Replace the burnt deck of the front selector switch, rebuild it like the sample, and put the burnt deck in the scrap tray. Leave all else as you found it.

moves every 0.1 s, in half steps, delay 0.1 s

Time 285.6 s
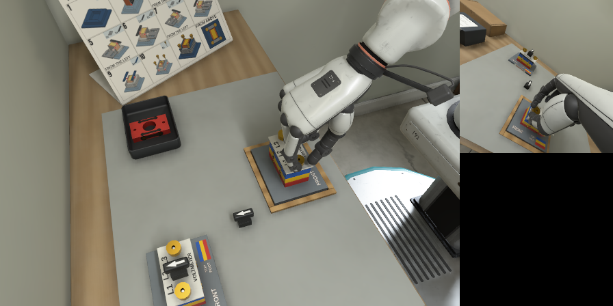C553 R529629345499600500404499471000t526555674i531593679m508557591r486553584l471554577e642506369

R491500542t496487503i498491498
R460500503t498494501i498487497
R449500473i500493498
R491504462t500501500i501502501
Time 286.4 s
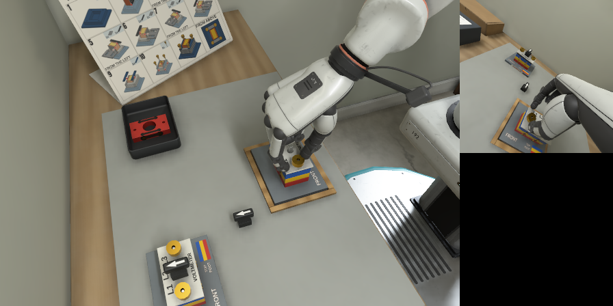C553 R524630341500600501404501471018t517534678i530589678m508557591r486553584l471554577e637505369

R549498531t509524493
R510500543t503509497
R480502543t497494502
R490502556t494488504i498496500
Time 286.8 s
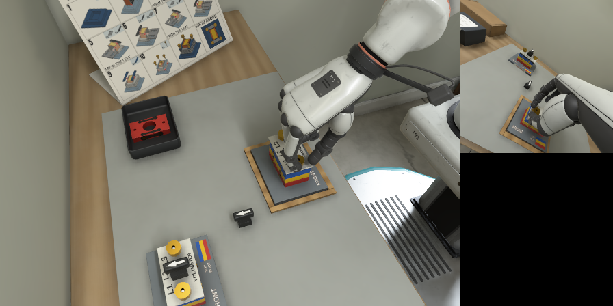C553 R529629346499600500404499471000t527556673i531593678m508557591r486553584l471554577e642506369

R491500544t494486504i497491499
R458498504t498493501i498487498
R448500472t500498500i500494499
R493504460t500502499i501503500
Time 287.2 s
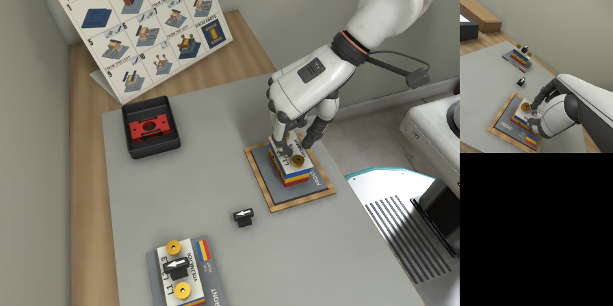C553 R522629350500600500404500471008t521541677i528584677m508557591r486553584l471554577e635505368

R525502456t500503500i501506501
R514498446t504503500
R513498458t511504500
R544500495t518514499
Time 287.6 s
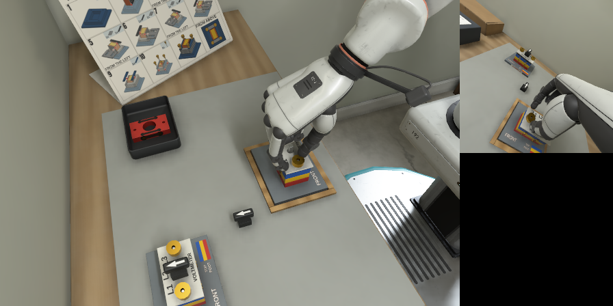C553 R524630341500600501405500470017t508534677i529589678m508557591r486553584l471554577e637505369

R549502525t522525495
R509502538t506511497
R481500545t496496501
R491500557t492489503i499495498
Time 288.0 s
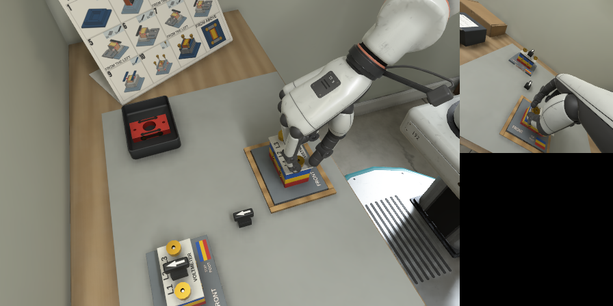C553 R529630345499600500404499470000t529555674i530593679m508557591r486553584l471554577e642506369

R491498544t492485503i499490497
R458498504t496492501i499488496
R448502472t499498500i500495499
R493506460t500503499i500503501
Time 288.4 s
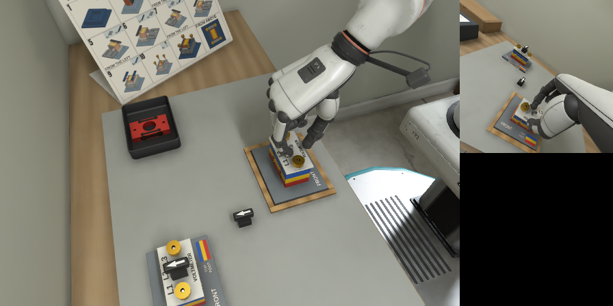C553 R524629351500600499404500471009t521540677i529585676m508557591r486553584l471554577e638505368

R525500456t501504500i501506502
R513496448t503504500
R512496456t510505500
R541498494t515517497
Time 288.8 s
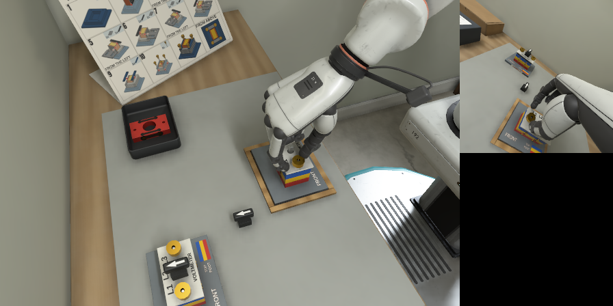C553 R524630341500600501404500470018t510534677i530589678m508557591r486553584l471554577e637505369

R557498519t516526494
R539498518t506512496
Rt497495501
R500502503t493488503i499500500
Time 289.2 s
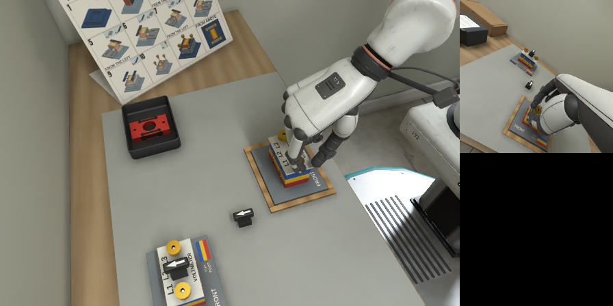C553 R532629343499600500404499471000t529557673i530590678m508557591r486553584l471554577e646506370

Rt494489503
hold
R492500509i499499501
R473502523
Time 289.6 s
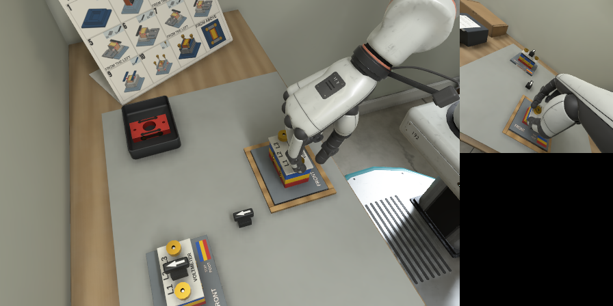C553 R532630343500600500404500471008t522544676i530590678m508557591r486553584l471554577e645506370

R467502540t499499500
R486500558i498501499
R489498548i498497498
R459498506i499497499
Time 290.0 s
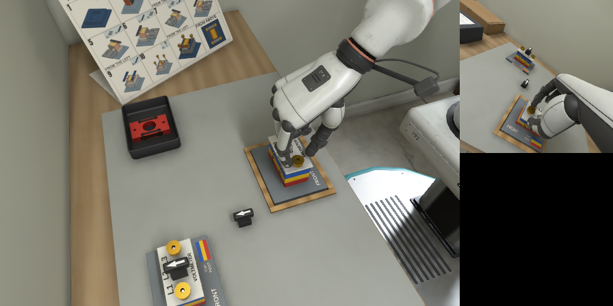C553 R528630351500600500404500470011t521543676i529594679m508557591r486553584l471554577e641506368

R448500472
R491504459
R523502455
R514498446t505500501
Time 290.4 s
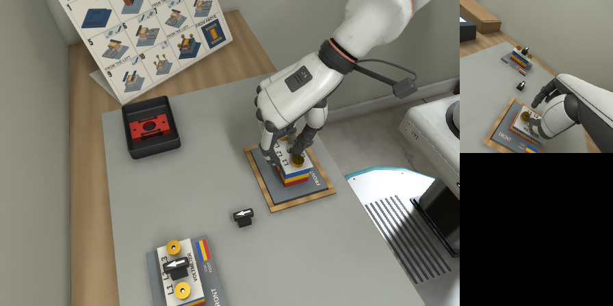C553 R522630346500600501404501471010t514544676i528592679m508557591r486553584l471554577e636505369

R516498455t514499502
R548502491t524503502
R558508524t526510500
R513510538t512506499
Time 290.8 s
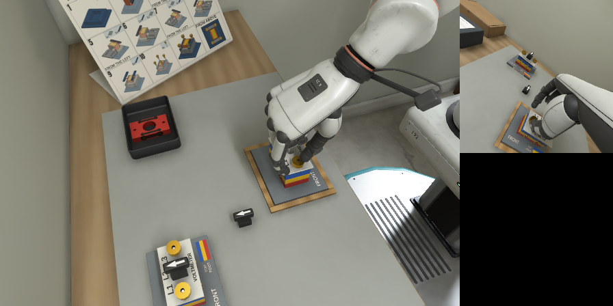C553 R527629341500600501405501470010t520543677i528592679m508557591r486553584l471554577e641506370

R473502538497496500500t497500500
R471502535499486498500t492496500i499498499
R479498529500478500500t492495500i499499499
R492498503501474502500t495497500i499501500
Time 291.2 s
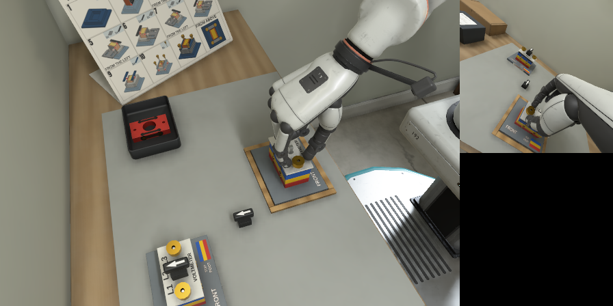C553 R526630348500600500407500464009t524545676i528593679m508557591r486553584l471554577e637505368

R504502472500470500500
R510504467500476500500
R507502482
hold
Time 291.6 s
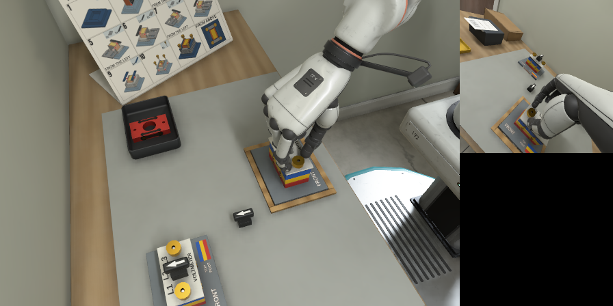C553 R526630345500600501415500447011t521543676i527594679m508557591r486553584l471554577e635505368

Ri499500500
Ri498501499m500500503r500501502l501500503
Rt500504500i494496499m501504515r499504510l499502508
Ri495497499
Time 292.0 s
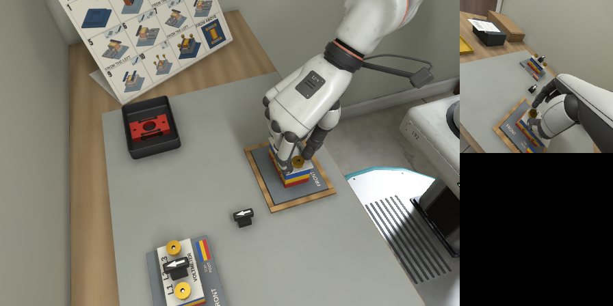C553 R526631344500600500415500447011t521543676i525594678m508557593r486554586l471554579e635505368

R500500500500508500500t500504500l500501504
R502500499500522500500t500498500i500496500m500502502
R502500499500530500500
R500500500500530500500t501499500i500496500
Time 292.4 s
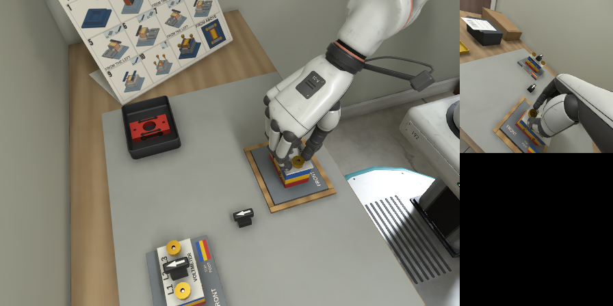C553 R526631344500600500410500457010t520544677i522590678m509562605r486557594l470555585e637505368

R500500500500526500500i501496500
R500500500501524502500t501502500i500499500
R501500502501520502500t501510498i501493498m500500498r500501498l500500498
R501500502500518500500t502517495i502486495m500499495r500500496l501500496
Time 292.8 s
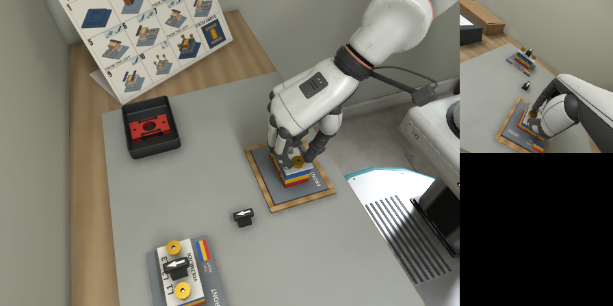C553 R526631344500600500403500475010t521543677i522587678m509562605r486557594l470555585e640506369

R500500500500520500500t502520494i502482494r500500496l501501496
R500500500500520500500m500500495r500500496l501501496
R500500500500518500500t503519494i503482494m500500495r500500496l501501496
R500500500502520499500r500501496
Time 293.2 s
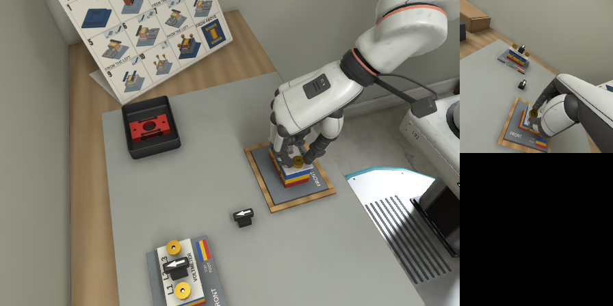C553 R526631344500600499401500489006t519546676i522585677m509562599r486557588l470557579e640506370

R501500502502524499500m500500496r500501496l500501497
R500500503500526500500m500500496r500501496l500501497
R500500503500528500500
R500498503502530499500t507519495i502484495m500500496r500501497l500501497
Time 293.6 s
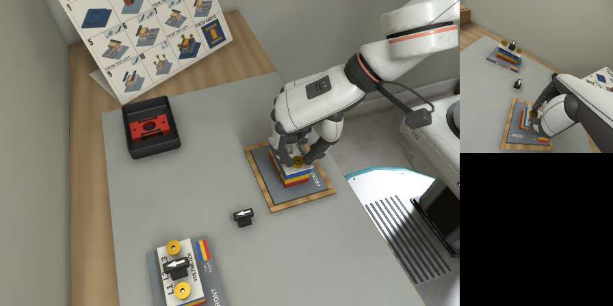C553 R526631344500600499400500506005t518547676i523585677m509562594r486558583l470558575e640506370

R501498502502532499500
R500498500500532500500t509519495m500501497r500502498l500501498
R500498500501532502500
R500498500502530499500m500502499r499502499
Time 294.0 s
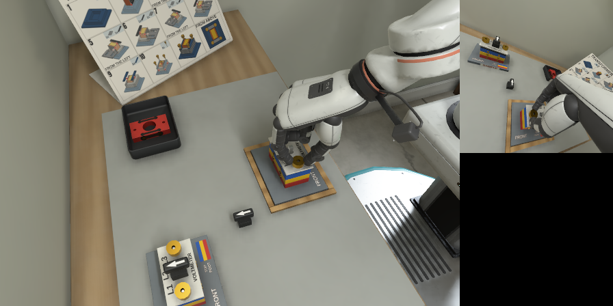C553 R526631344500600499404500529006t517547676i523585677m509563590r486559580l469559572e637505370

R500498500502520499500
R500500500500514500500
R501498502500500500500t511519494r500501499
hold
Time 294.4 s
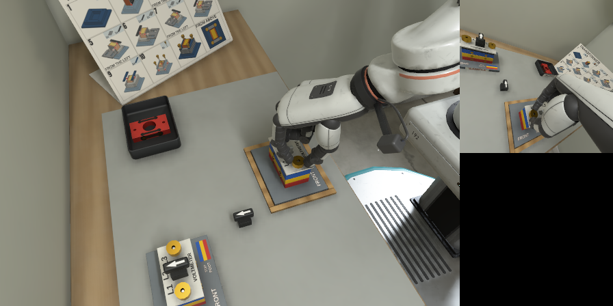C553 R526631344499600500409500542006t517547676i523585677m509564589r486561580l469559572e635505369

hold
hold
R500500500500500500500
Rt508516495i502486495
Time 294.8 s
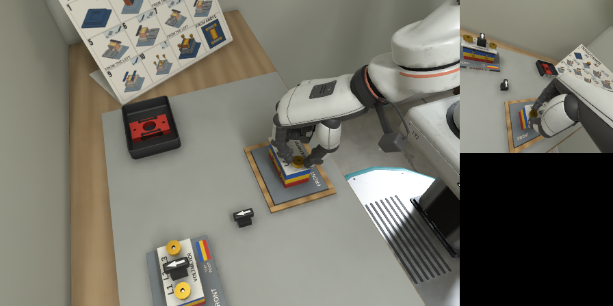C553 R526631344500600500408500539006t519547676i523585678m509564589r486561579l469559572e635505369

R500498500t503507498i500494498
R500496500t500499500i500501500
Rt500499500i500501500
R500496500t500499500i500501500
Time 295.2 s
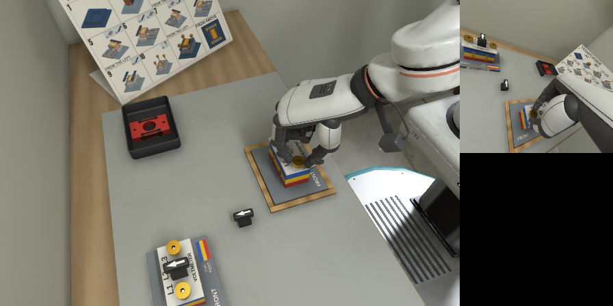C553 R526630344500600500408500539010t519545676i523587678m509564589r486561579l469559572e635505369

R501496502t501498500i500502500
R501494502t501496500i500504500m500500501r500500501l500500501
R500482500500498500500t501490500i499510500m500501505r500499502l500499502
R497468500500496500500t502486500i499515500m500498509r500497508l501497507
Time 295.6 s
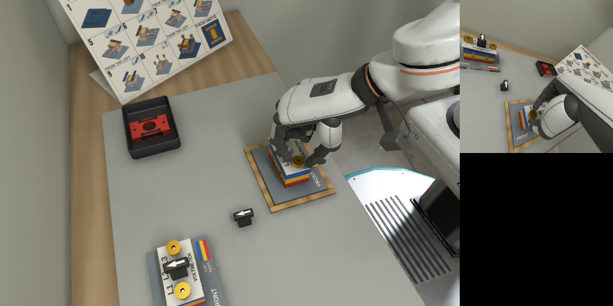C553 R526628344500600500408500539018t519539676i522592678m509564591r486561581l468559573e637505370

R482464489500488500500t501488500i499513500m500495508r500498505l502496507
R462472473500478500500t501493500m499498509r500496506l501498507
R448484462499470498500m499500507r500497505l501500505
R442494456499464498500l500501504
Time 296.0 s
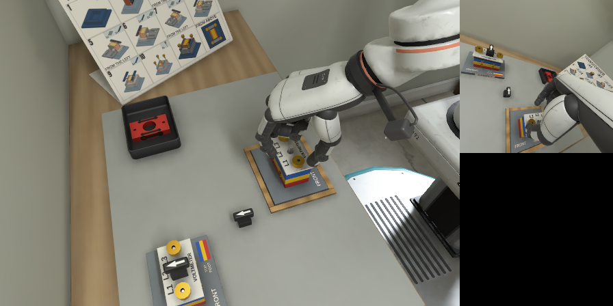C553 R519623339500600500403500525034t521528676i521605678m509561603r486556589l470555582e634505369

R443498458498462501500m500501502r500500503l500500502
R443500458498462501500r500501502l500500501
R445506461498464501500r500501502l501500501
R445514461497464502500r500501502
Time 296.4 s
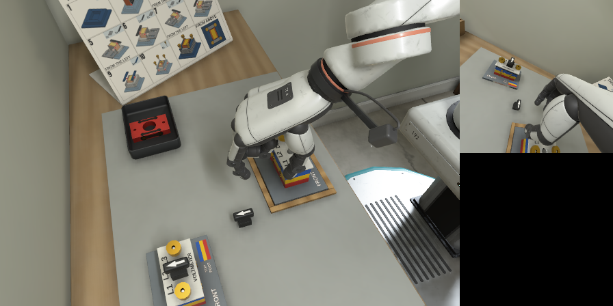C553 R507623329501600501400501496035t521527676i521606678m509562605r486556593l470556584e623506365

R457528470497468502500
R469540479497472502500
R479548486497476502500
R490546493498482504500
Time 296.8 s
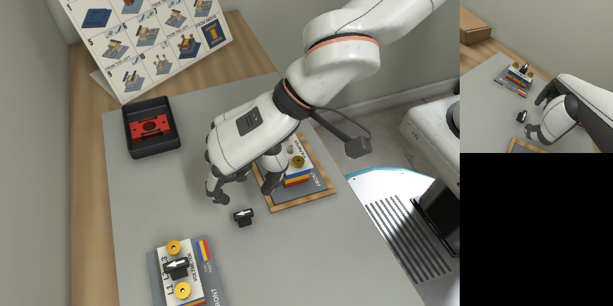C553 R499631323501600500403501474035t521527676i521606678m509562605r486557594l470556585e610508362

R497540500500490503500
R501524502
hold
R503500500498500501500
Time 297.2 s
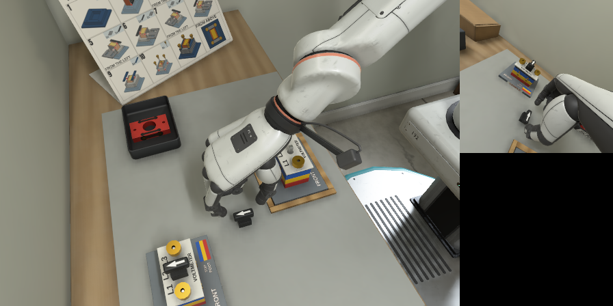C553 R498637323500600501405500470035t521527676i521606678m509562605r486557594l470556585e606509361

hold
hold
R503510500
R503522500500502500500
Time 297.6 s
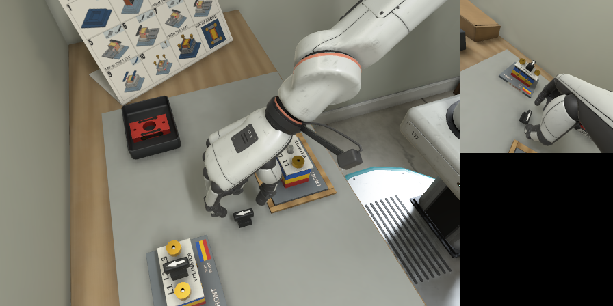C553 R498637323500600500405500470035t521527676i521606678m509562605r486557594l470556585e607509361

R503530500
R503530500
R504524502
R501516502
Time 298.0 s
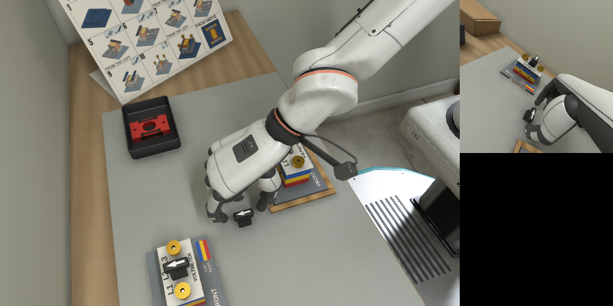C553 R499644323500600500404500470035t521527676i521606678m509562605r486557594l470556585e602511359

R501506502
hold
R501498502
hold
Rt500503500i500498500
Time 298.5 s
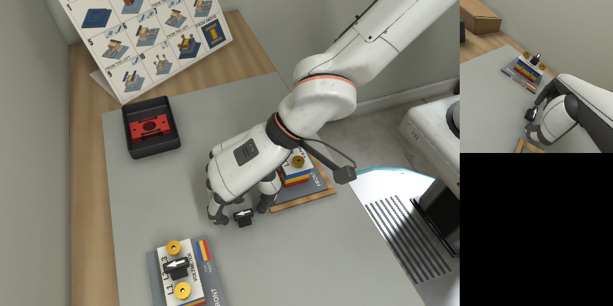C553 R499645323500600500404500471035t521527676i521606678m509562605r486557594l470556585e602511359

Rt500505500i500496500
Ri500496500
Rt500504500i500496500
Rt500503500i500496500
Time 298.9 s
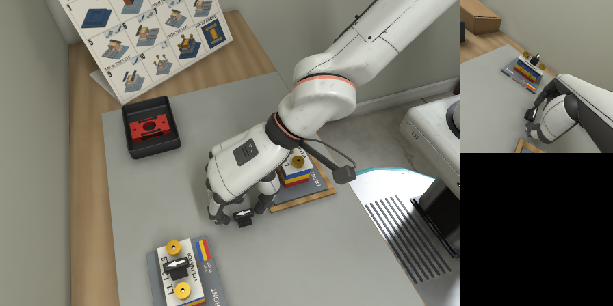C553 R499645323500600500404500471028t521532676i522602678m509562605r486557594l470556585e602511359

Rt500503500i499496500
Rt500503500i499496500
Rt500503500i500496500
Rt500503500i500495500
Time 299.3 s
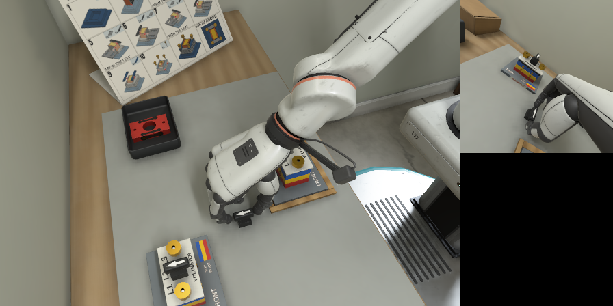C553 R499645323500600500404500471023t521536676i521597678m509562605r486557594l470556585e602511359

Rt500504500i500495500
Rt500499500i500499500
Rt501508498i501492498m500500499r500501498l500500499
Rt501517496i502483495m500500495r500500496l500500496
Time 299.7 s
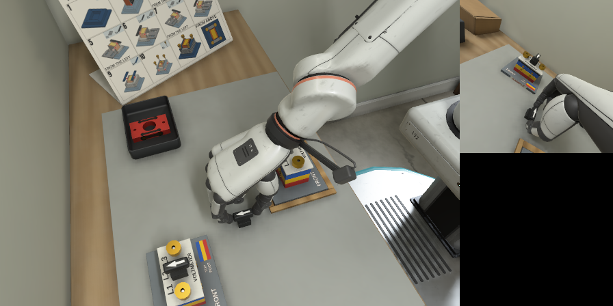C553 R499645323500600500404500471020t521537676i522595678m509562605r486557593l470556585e602511359

Rt502525494i503476493r500500496l501500496
R501496502m500500495r500500496l501501496
R501484502t502524493i503476493m500500496r500500496l501501496
R501466502m500500496r500500496
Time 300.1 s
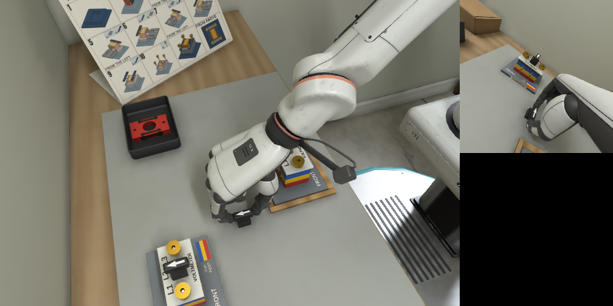C553 R499644323500600500404500471018t521539676i521594678m509562598r486557588l470557579e602511360

R501438502m500500496r499501496l500501497
R502418503i504476493m500500496r499501496l500501497
R511406512m500500496r500501496l500501497
R522410526m500500496r500501497l500501497
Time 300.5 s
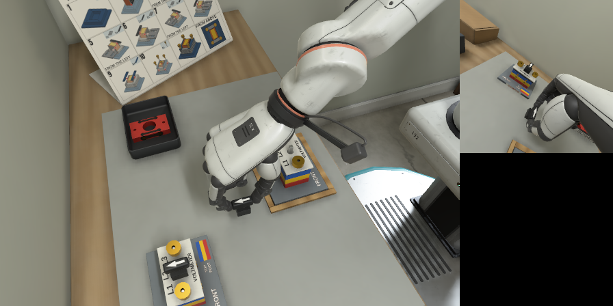C553 R499629324499600500404500471018t521539676i521594678m509562593r486558583l470558575e613508363

R540432545
R554460564m500502498r499502498l500501498
R565484576
R568496579
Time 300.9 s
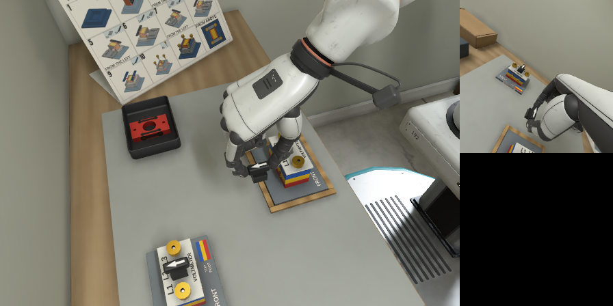C553 R508618334499600500404499471018t521539676i521594678m509563590r486559580l469559573e626505367

R568502579500498497500m500500499r500502499
R560506572
R546516553500500497500
R527522532
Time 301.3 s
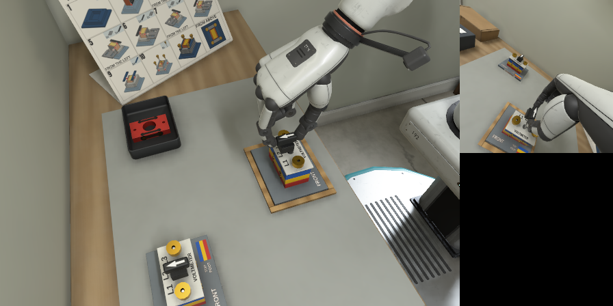C553 R522620351499600499405499470018t521539676i521594678m509564589r486561579l469559572e643506368

R511516514
hold
R501502502
hold
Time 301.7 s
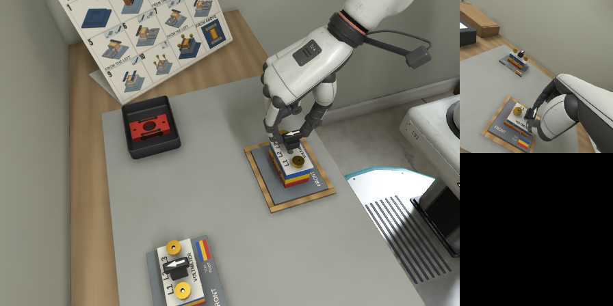C553 R524622353500600499405500470018t521539676i521594678m509564589r486561579l469559572e643506368

R501500502
hold
R501502502
R502506503
R504508502
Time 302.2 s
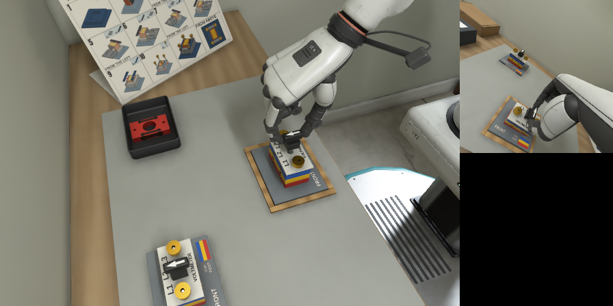C553 R524622353500600500405500470018t521539676i521594678m509564589r486561579l469559572e643506368

R503508500
R501510502
R500512503
R500512500
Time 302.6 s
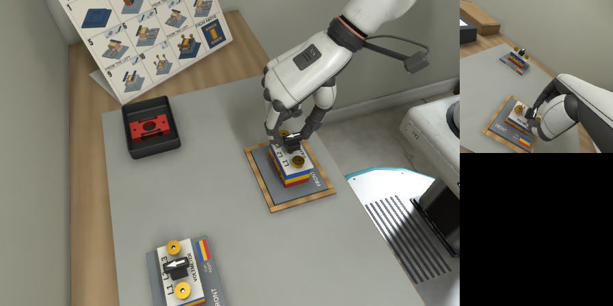C553 R524624353500600500405500470018t521539676i521594678m509564589r486561579l469559572e642506368

R502512499
R501510502
hold
hold
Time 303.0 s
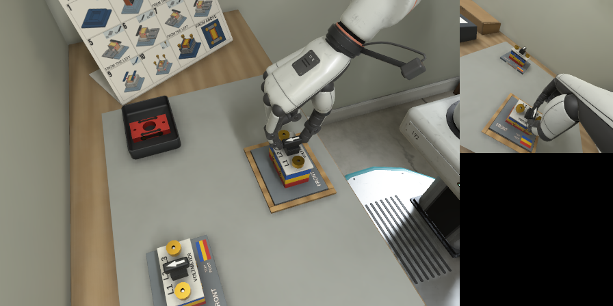C553 R524627353500600500405500470018t521539676i521594678m509564589r486561579l469559572e640506368

hold
R502500499t503534488i506464487m500500501r500500501l500500501
R502502499t504541484i508458482
R500506500t504543484i508456482r499500500
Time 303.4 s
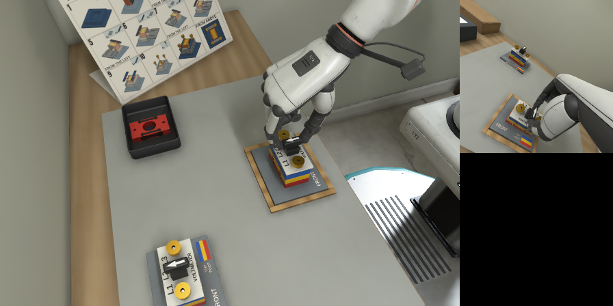C553 R524627353500600500405500470018t521540676i521594678m509564589r486561580l468559573e640505368

R501510502l501500500
R501516502t504543483
R501522502
R503526500
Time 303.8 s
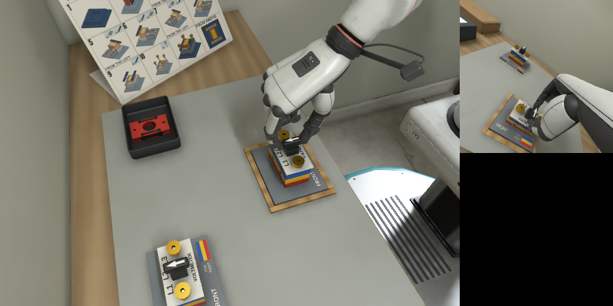C553 R524627353499600499405499470018t521540676i521593678m509564589r485561580l469560573e639505368

R503530500
R503532500
R503534500
hold
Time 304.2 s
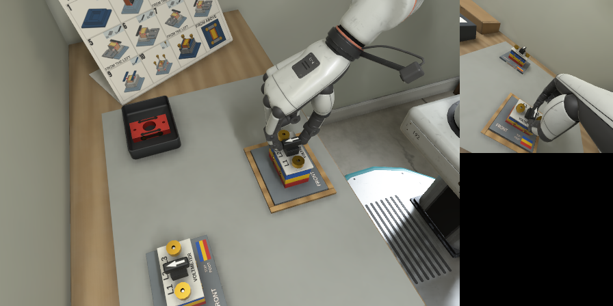C553 R524628353499600499405499470018t521539676i521593677m509564589r485561580l469560573e638505368

hold
hold
R504520499t504540486i507462485m500500499
R504510499t504537488i506465487
R503506500t504535489i506466488
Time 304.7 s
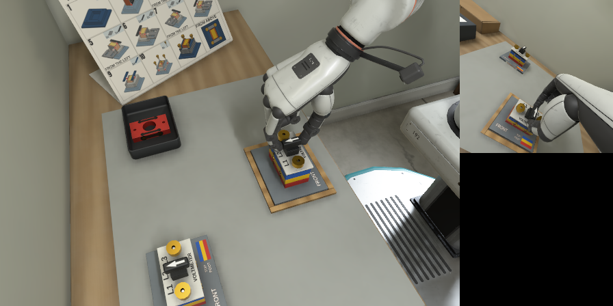C553 R524628353499600499405499470018t521539676i522593677m509564589r485561580l469560573e639505368

R504500499t503533490i505468489
R503496500t503532490
R502494499t502531490i503469489
R503494500
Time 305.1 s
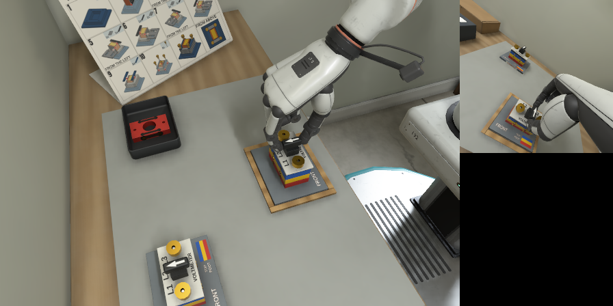C553 R524628353500600500404499470018t522539676i523594678m509564588r485561580l469560573e639506368

R503494500
Rt503530491i505470490
hold
Rt503529491
hold
Rt502522494i504477494
Rt500508498i501492498
R501496502t500499500i500501500l500500501
Rt500499500l500500501
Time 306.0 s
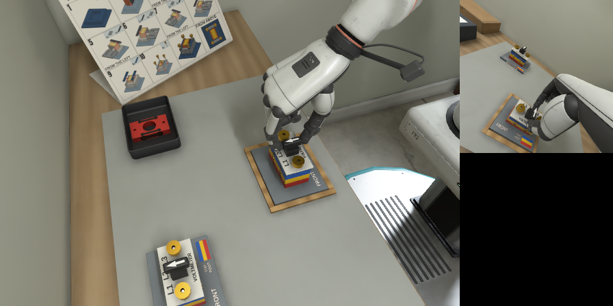C553 R524627353500600499405500470020t521539677i521595678m509564588r485561580l469560573e640505368

R501496502t500498500i500501500l501500500
R501486502t500498500i500501500l501500500
R501470502t500493500i500505500m500499503r500499502l501499501
R504452502t500489500i500512500m500499508r500498506l500499502
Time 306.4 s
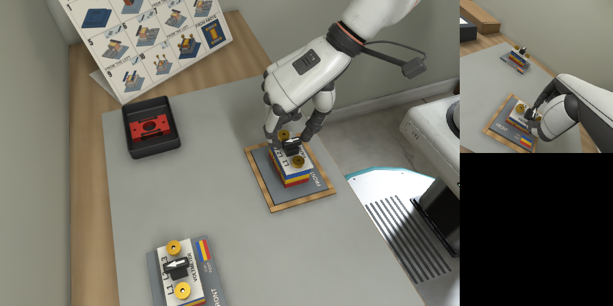C553 R524625353500600500405500470024t521536677i521598678m509564589r485561580l468560573e640506368

R510440503m500497510r500499504l501498504
R522438506i500504500m500499510r501498509l501497508
R532444509m500500508
R530460510r500499507l500500504
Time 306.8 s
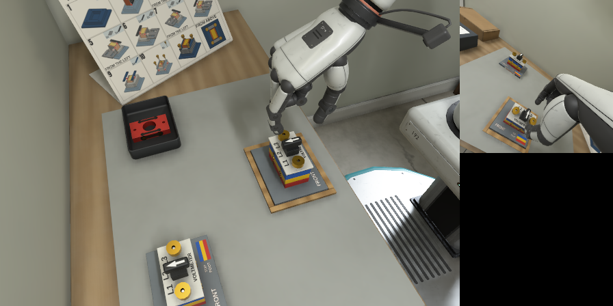C553 R528611354499600500405499470037t521526677i521608678m509561602r486557590l469556581e654508368

R520474507m499501503l501500503
R510490503
R503498500m500500501
hold
